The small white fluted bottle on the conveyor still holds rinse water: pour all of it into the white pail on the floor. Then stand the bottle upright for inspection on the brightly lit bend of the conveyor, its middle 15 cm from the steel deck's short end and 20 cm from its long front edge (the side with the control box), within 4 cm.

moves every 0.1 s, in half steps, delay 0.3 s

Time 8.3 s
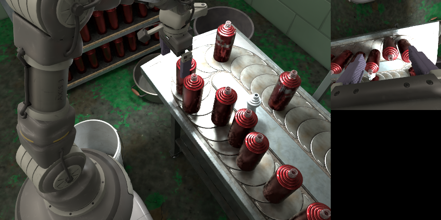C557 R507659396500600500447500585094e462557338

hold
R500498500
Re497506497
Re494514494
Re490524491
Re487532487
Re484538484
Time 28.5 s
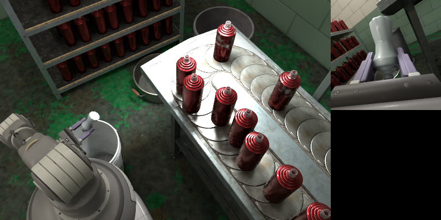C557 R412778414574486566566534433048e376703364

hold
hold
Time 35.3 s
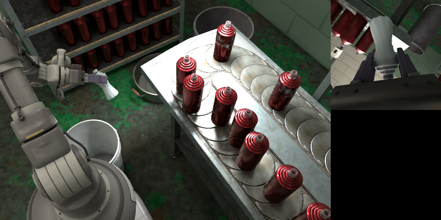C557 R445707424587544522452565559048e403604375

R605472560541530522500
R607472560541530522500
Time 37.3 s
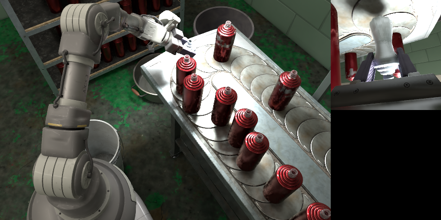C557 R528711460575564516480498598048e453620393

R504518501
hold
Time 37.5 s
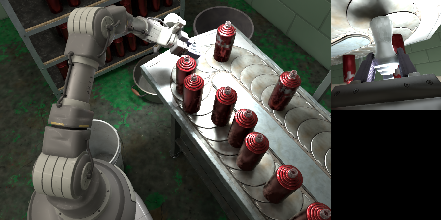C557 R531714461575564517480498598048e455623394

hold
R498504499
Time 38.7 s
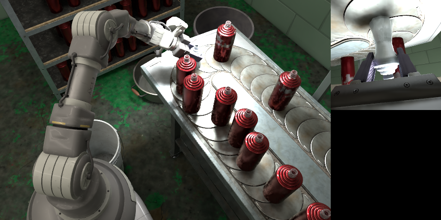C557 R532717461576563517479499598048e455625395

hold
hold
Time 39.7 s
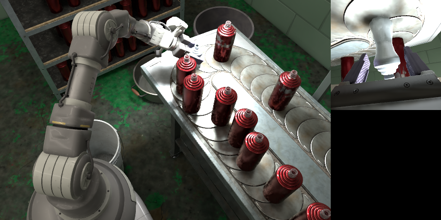C557 R532717461576563517479499598076e455625395

R489494496499500502500
R477484494
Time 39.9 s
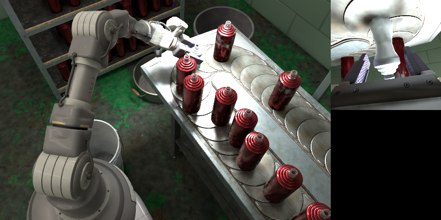C557 R532717461576563517479499598076e455625395

R465472493
R447456489
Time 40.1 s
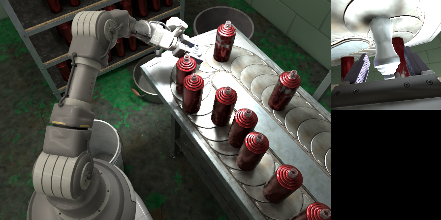C557 R532717461576563517479499598076e455625395

R431442486
R419424484
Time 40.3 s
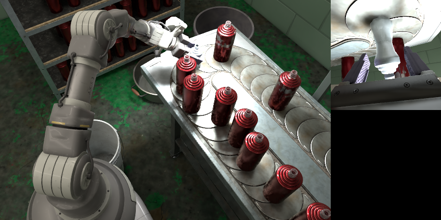C557 R530716460575564517479499598076e454623394

R411412481
R410402479
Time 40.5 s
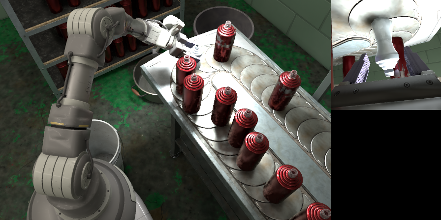C557 R527713460575564517479499598076e451619393

R414400480
R426404482
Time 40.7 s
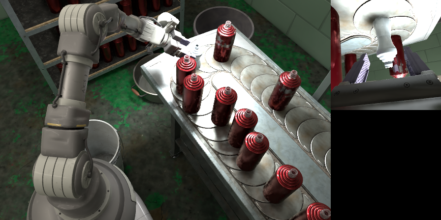C557 R519706458575564517479499598076e447613390

R441418487
R457436490
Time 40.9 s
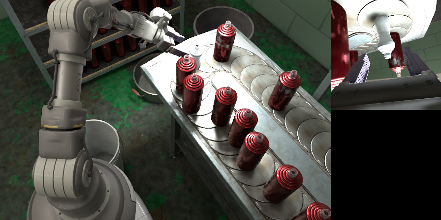C557 R512698457575564517479499598076e443607386

R471458493
hold
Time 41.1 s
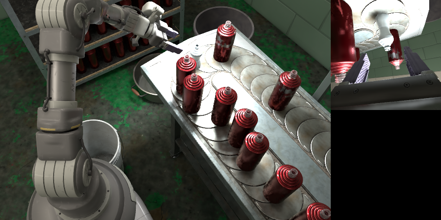C557 R508693456575564517479499598076e441602382

R492488498
hold
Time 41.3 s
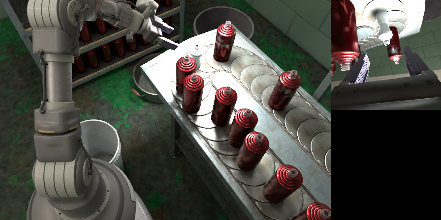C557 R505688455575564517479499598076e440599380

hold
hold
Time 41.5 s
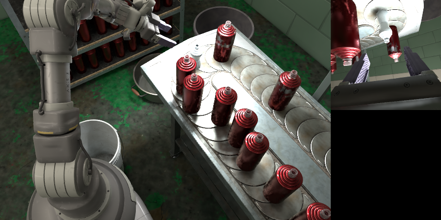C557 R504687454575564517479499598076e439599380

hold
hold
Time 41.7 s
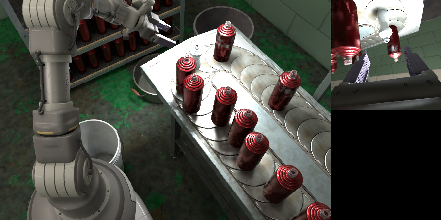C557 R504686454575564517479499598076e439599379

hold
hold
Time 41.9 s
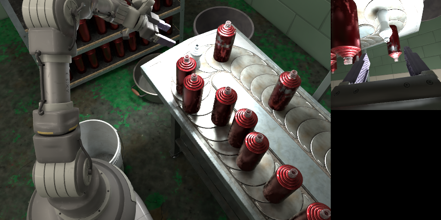C557 R504686454575564517479499598076e439599379

hold
hold
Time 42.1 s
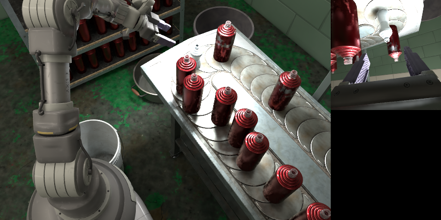C557 R504686454575564517479499598076e439599379

hold
hold
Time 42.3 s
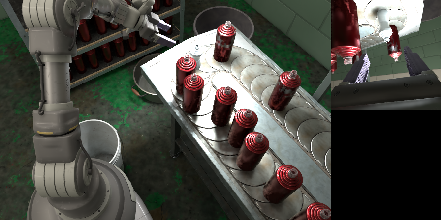C557 R504686454575564517479499598076e439599379

hold
hold
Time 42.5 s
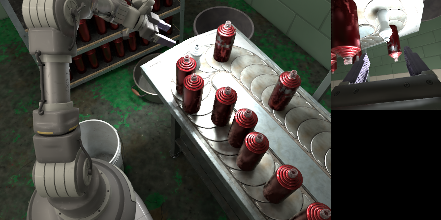C557 R504686454575564517479499598076e439599379

hold
hold
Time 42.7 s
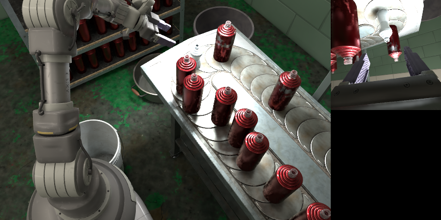C557 R504686454575564517479499598076e439599379

hold
hold
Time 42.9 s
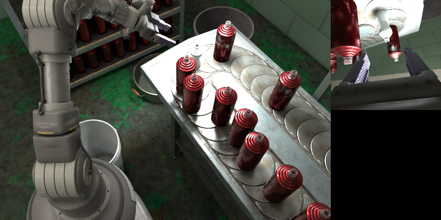C557 R504686454575564517479499598076e439599379

hold
hold
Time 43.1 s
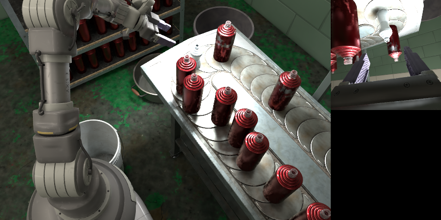C557 R504686454575564517479499598076e439599379

hold
hold
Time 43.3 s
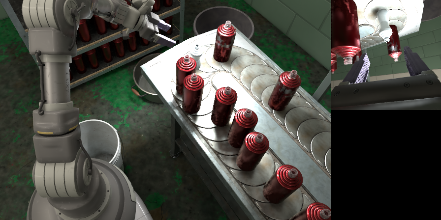C557 R504686454575564517479499598076e439599379

hold
hold
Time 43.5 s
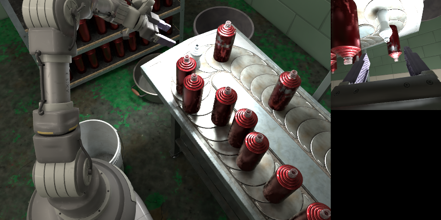C557 R504686454575564517479499598076e439599379

hold
hold
